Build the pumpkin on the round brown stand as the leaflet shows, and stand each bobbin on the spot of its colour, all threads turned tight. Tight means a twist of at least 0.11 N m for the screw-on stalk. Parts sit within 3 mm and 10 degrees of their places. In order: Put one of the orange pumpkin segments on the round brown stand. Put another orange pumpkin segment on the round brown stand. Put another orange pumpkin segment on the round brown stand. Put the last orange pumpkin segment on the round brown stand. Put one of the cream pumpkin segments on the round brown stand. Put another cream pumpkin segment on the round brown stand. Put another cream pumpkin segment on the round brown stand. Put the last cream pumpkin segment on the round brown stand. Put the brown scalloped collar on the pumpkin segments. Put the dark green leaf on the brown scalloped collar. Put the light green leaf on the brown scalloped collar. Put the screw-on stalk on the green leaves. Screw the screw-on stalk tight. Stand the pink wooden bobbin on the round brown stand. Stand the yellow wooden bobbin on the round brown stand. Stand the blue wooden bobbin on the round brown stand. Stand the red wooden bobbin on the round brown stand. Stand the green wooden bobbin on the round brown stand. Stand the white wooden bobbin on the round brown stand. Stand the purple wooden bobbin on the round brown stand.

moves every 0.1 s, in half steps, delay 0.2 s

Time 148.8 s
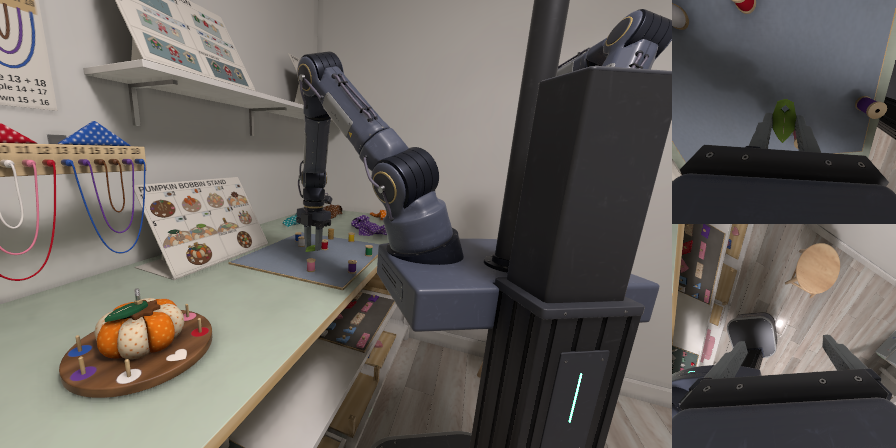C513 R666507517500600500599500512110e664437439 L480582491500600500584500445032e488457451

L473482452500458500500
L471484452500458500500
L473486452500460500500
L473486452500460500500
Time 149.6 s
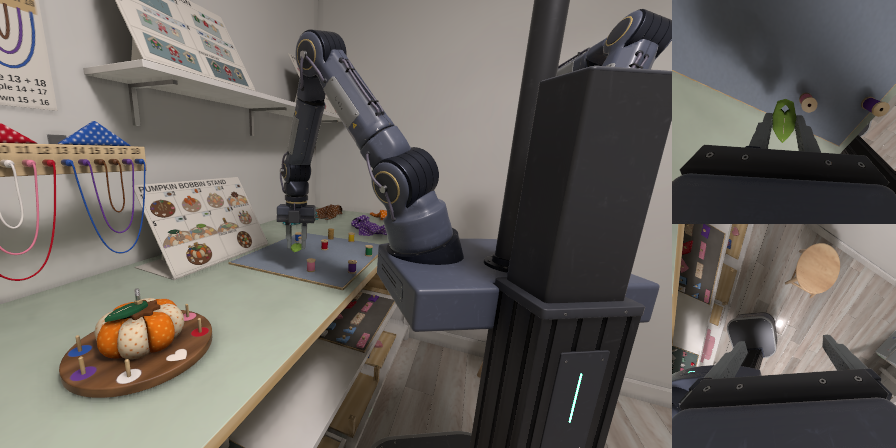C513 R666507516500600500599500512110e664437439 L469576473500600500600500500032e489450438

L473488452500458500500
L473488452500460500500
L473488452500462500500
L471490450500460500500
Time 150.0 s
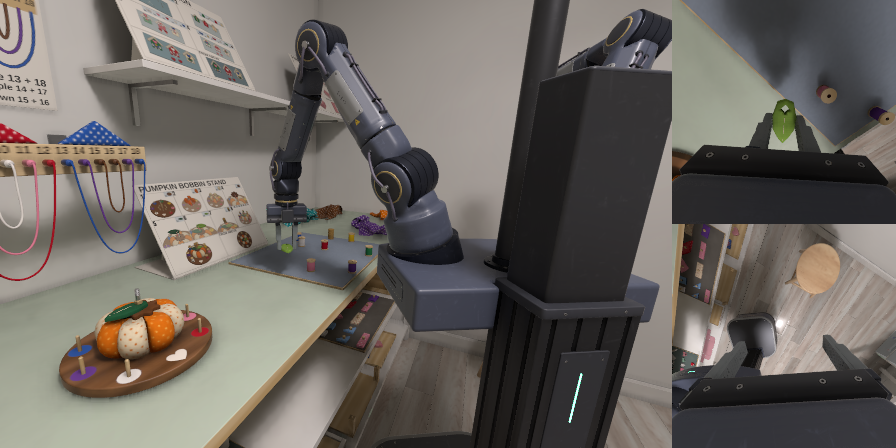C513 R666507516500600500599500512110e664437439 L463573463500600500596500529032e489448433

L473490452500460500500
L473488452500460500500
L473488452500458500500
L473488452500460500500
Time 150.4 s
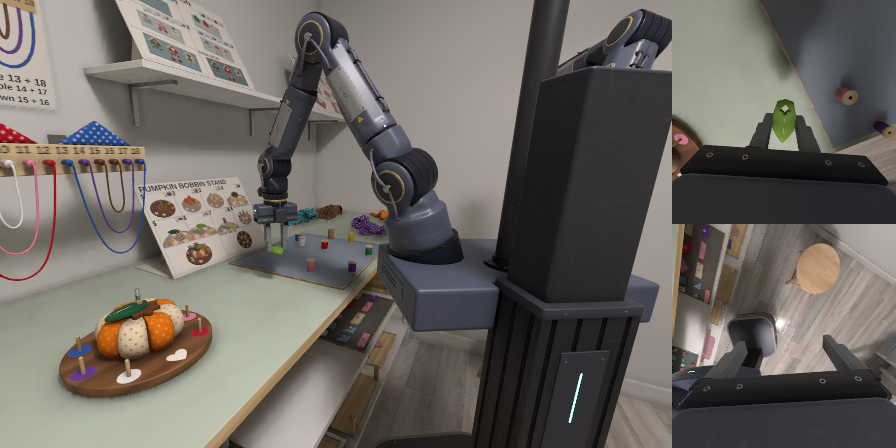C513 R666507516500600500599500512110e664437439 L457571454500600500584500555032e490446429

L473488452500460500500
L473488452500460500500
L473488452500460500500
L473488452500460500500
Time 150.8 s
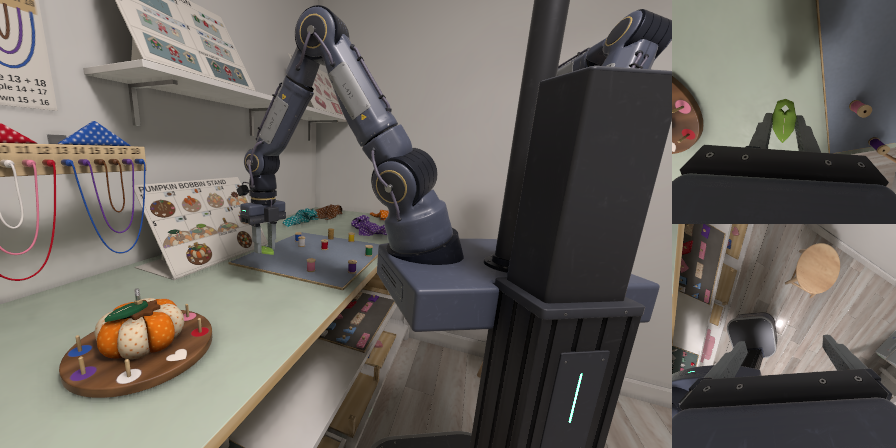C513 R666507517500600500599500512110e664437439 L452569444500600500564499577032e490445425

L473490452500460500500
L473490452500460502500
L473488452500460502500
L473488452500460500500
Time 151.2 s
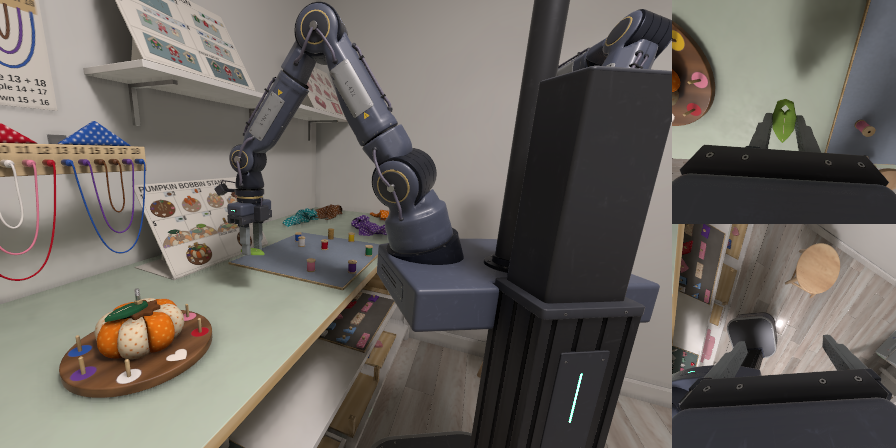C513 R666507517500600500599500512110e664437439 L446567435500600501540499592032e490445423

L473488452500460500500
L473490452500458500500
L473488452500460500500
L473488450500460500500
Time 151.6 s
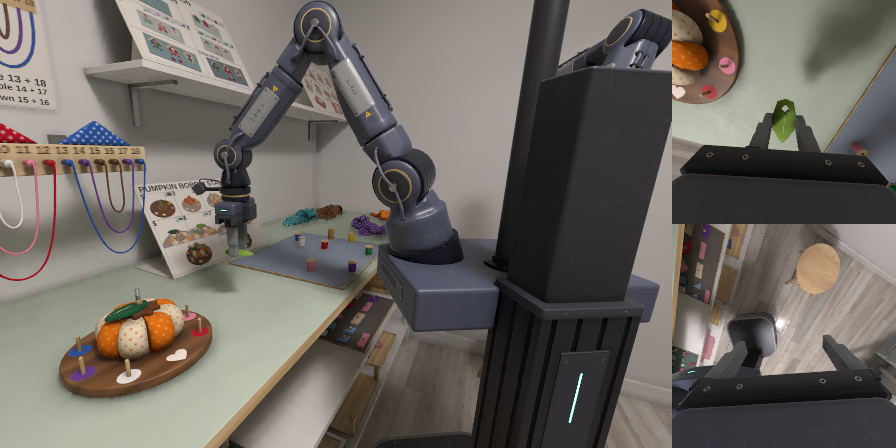C513 R666507516500600500599500512110e664437439 L440565425500600500512500599032e489445422

L473488452500460500500
L473490452500460500500
L473490452500460500500
L473488452500460500500e486508490
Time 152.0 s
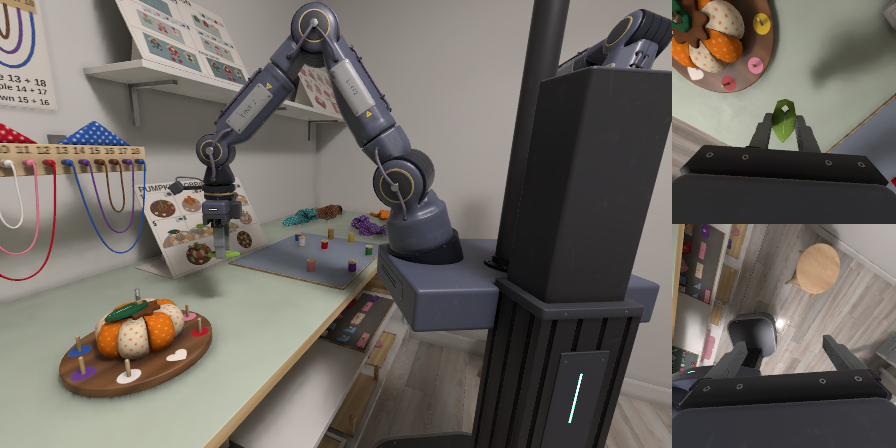C513 R666507516500600500599500512110e664437439 L434563415500600500483500599032e488447421

L472488454500460502500
L473488452500460502500
L475490453500460500500
L473490450500460500500
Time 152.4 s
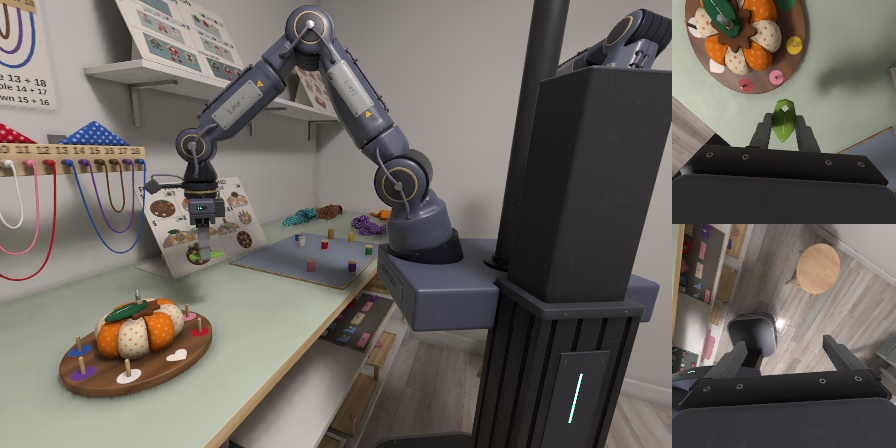C513 R666507516500600500599500512110e664437439 L428561406499600500456500590032e485448420

L473492450500460500500
L473494452500460500500
L473494452500460500500
L473494452500460500500
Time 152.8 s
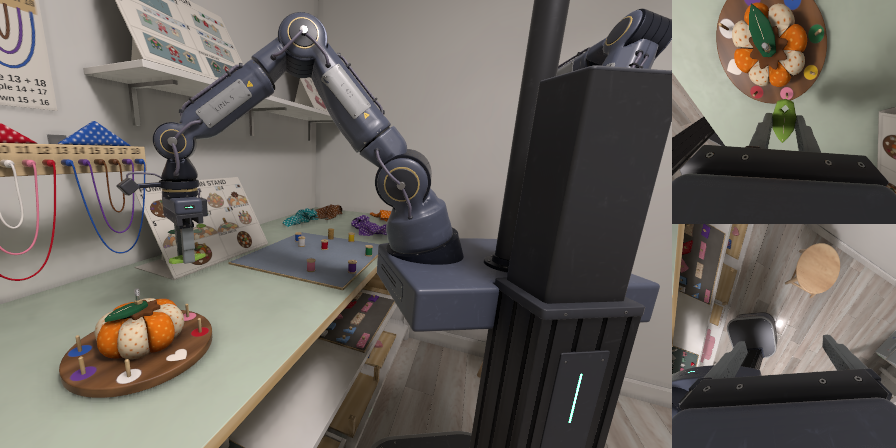C513 R666507516500600500599500512110e664437439 L422559396500600500432500573032e480452419

L473498452500460502500
L473502452500460502500
L476510455500464500500
L480520464500474500500
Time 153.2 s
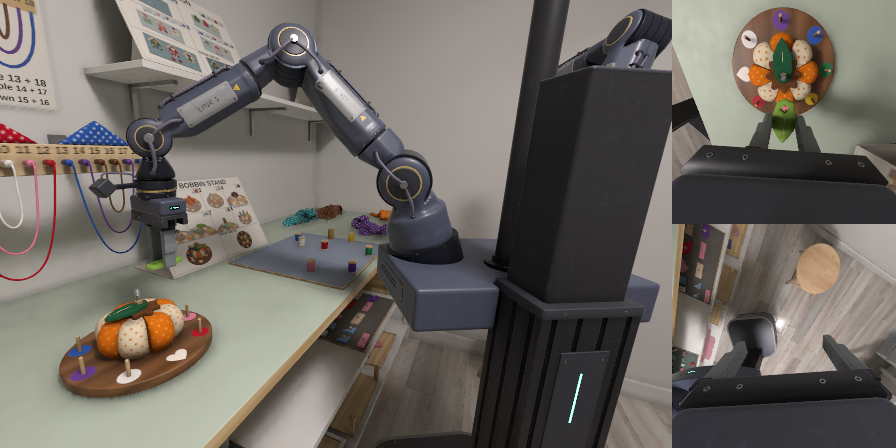C513 R666507516500600500599500512110e664437439 L416559387500600500414500551032e475457418

L486522474500484502500
L495512486
hold
L502498499
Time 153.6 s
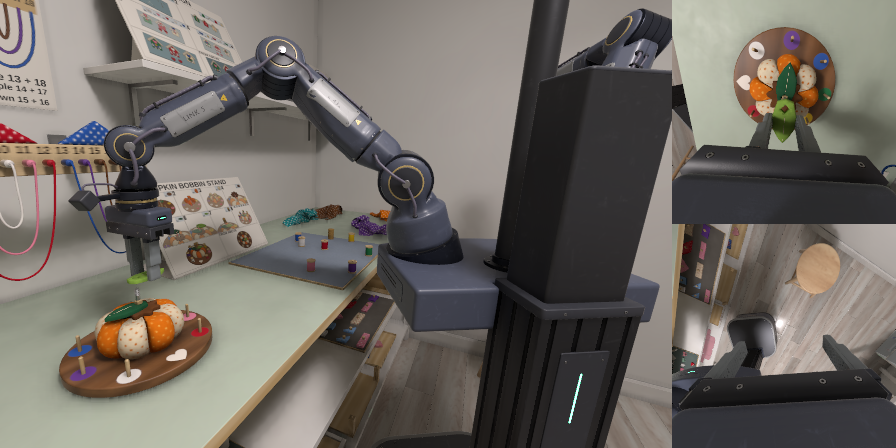C513 R666507516500600500599500512110e664437439 L412562380500600500406500535032e469463416

hold
L502504499
L502514499502502499500
L502524499
L502524499
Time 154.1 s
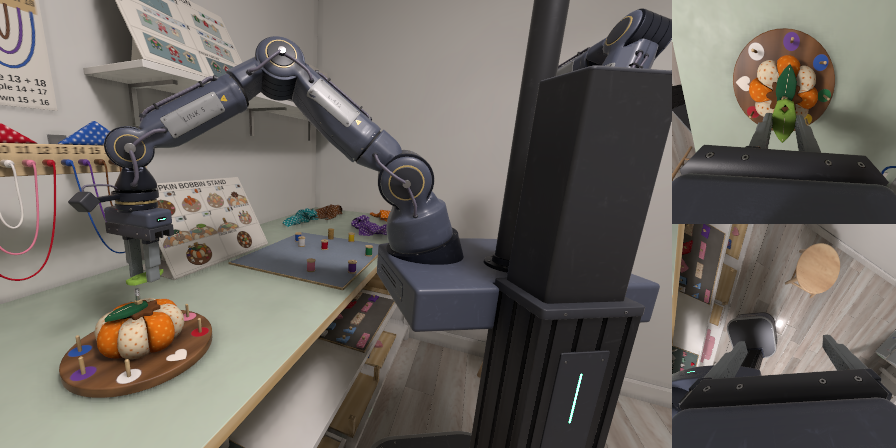C513 R666507516500600500599500512110e664437439 L412563380499600499407500536032e469463416

L502524499
L502522499
L502522499
L502522499
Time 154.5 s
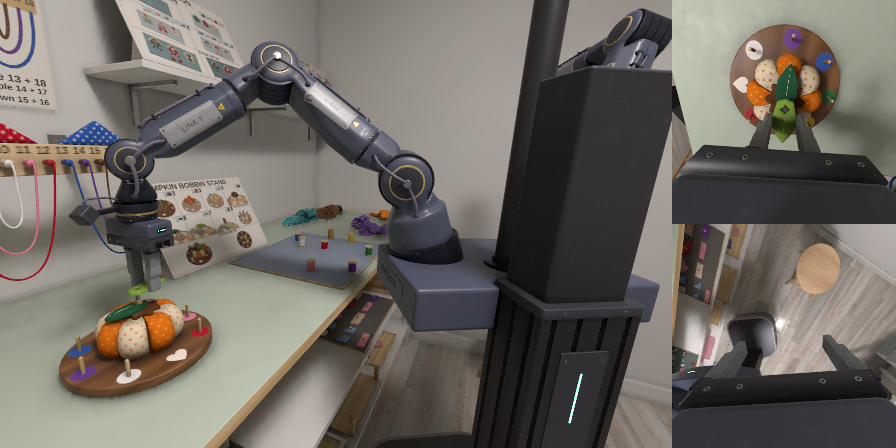C513 R666507516500600500599500512110e664437439 L413568380500600501407500536032e467466416

L502516499
L500510498
L500504498500500500500
hold
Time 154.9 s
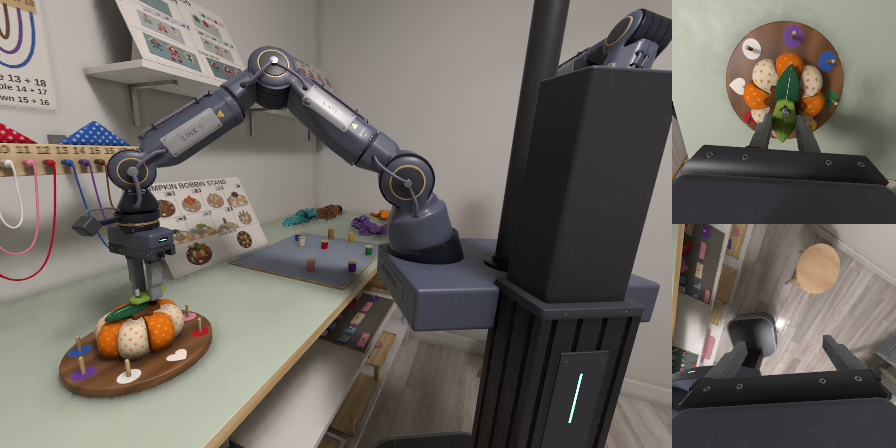C513 R666507516500600500599500512110e664437439 L413572380500600500407500537032e466468415

hold
L500500498500500500514
hold
hold
hold
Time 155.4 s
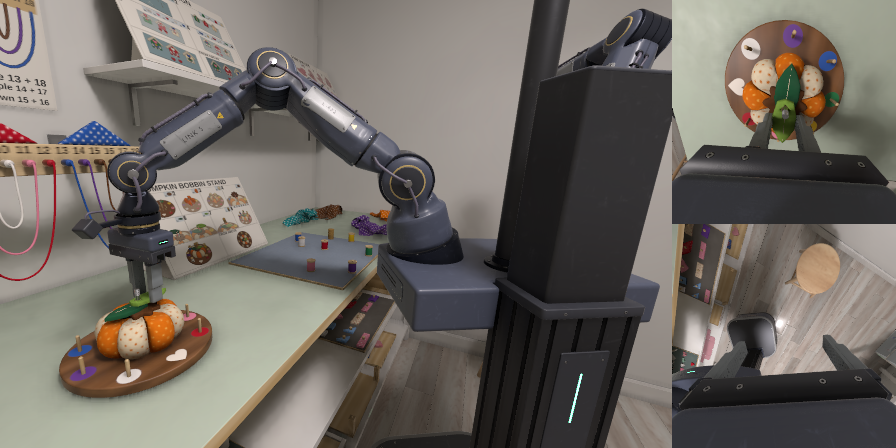C513 R666507516500600500599500512110e664437439 L413572380500600500407500537032e465468415

L502498499
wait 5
L502498500
hold
L502498500
hold
hold
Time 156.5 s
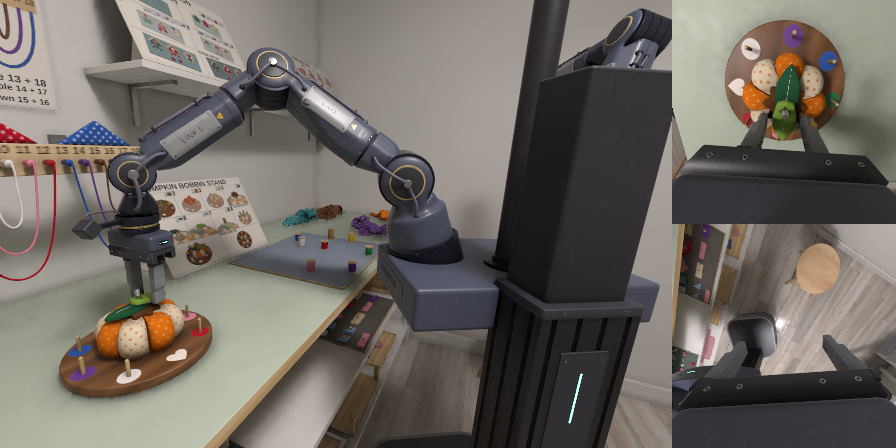C513 R666507516500600500599500512110e664437439 L413573380500600500407500537046e465468415

L503468505
L507436514
L518418535502502500500
L530422561503504497500
L539442586503504495500
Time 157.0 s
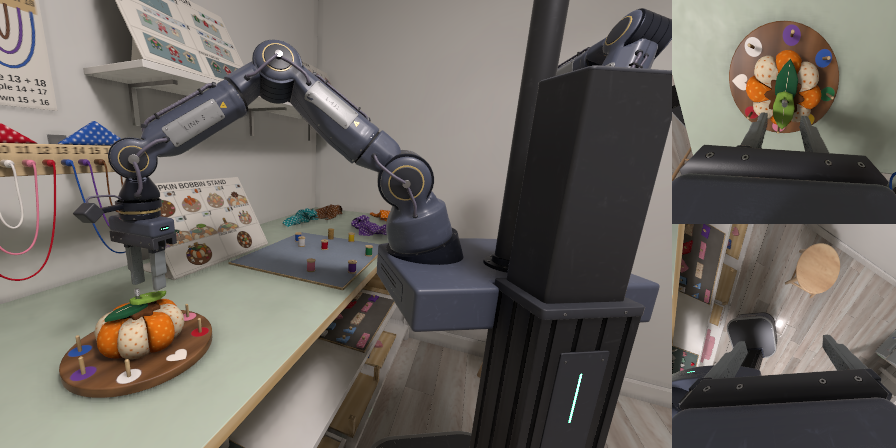C513 R666507516500600500599500512110e664437439 L413565382500600500407500537046e468465416

L544464597503504495500
L546486604505506497500
L548498607505506497500
L550508607505506495500
